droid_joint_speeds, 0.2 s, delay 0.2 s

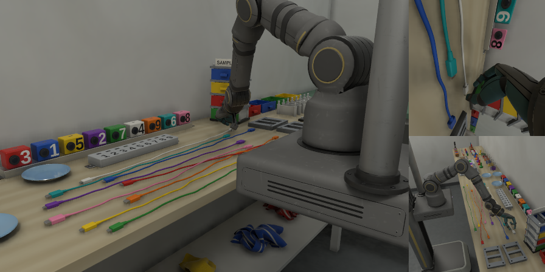R joints 11 55 -19 96 18 -26 -56, 545 -319 28, 5 -76 -64, 100 6 0, 12, tips 13 22 105, 13 57 105, 5 37 63. Torso joints 537. Base. Camera -182 704 326, 62 -74 -26, -77 -64 0

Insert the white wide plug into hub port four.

[0.01, 0.05, 0.01, -0.03, 0.00, -0.02, 0.01, 0.85, 0.000, 0.000, 0.000, 0.000, 0.000, 0.000, 0.000, 0.000, 0.000, 0.000, 0.000, 0.000, 0.00]
